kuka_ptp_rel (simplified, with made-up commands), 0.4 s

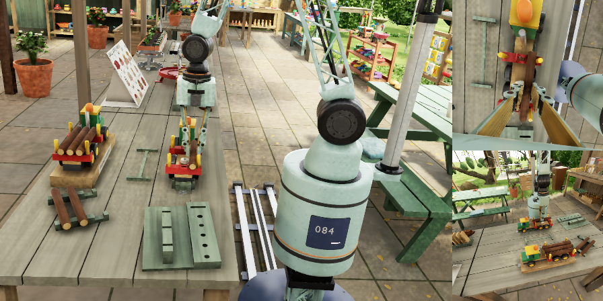R joints 100 20 142 -1 19 77, -51 -447 108, 0 0 -100, -6 100 0, 22. Torso joints 34. Base. Camera 1236 -369 667, -92 2 -40, -1 100 7

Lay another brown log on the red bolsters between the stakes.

PTP_REL {A1 0.00, A2 -0.29, A3 -0.07, A4 0.04, A5 0.34, A6 -0.04}
GRIP(37.4)
